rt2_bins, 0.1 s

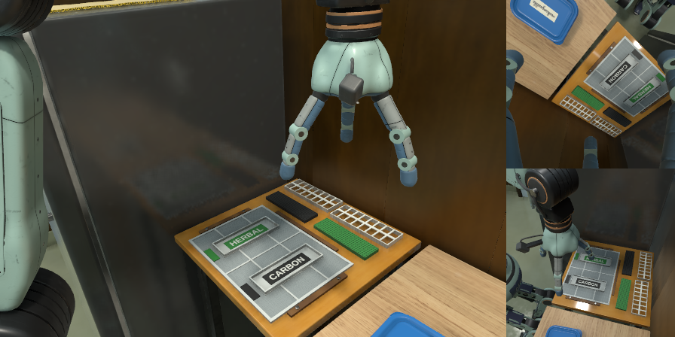R 353 -197 1118, 0 0 -100, 0 100 0, 142, tips 0 -82 147, 71 41 147, -71 41 147. Base. Camera -34 -415 1332, 62 63 -46, 68 -73 -7

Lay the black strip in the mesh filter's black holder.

0 128 128 128 128 128 128 0 128 128 128 128 128 128 128 128 128 133 127 128
